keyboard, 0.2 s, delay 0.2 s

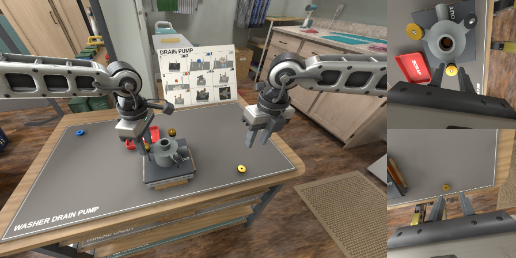R 187 323 304, 0 100 0, 97 0 25, 36. L -145 339 301, 0 100 0, -16 0 -99, 33. Base. Camera 466, 0 67 74, 100 0 0

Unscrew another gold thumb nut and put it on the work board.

L> d1 e24
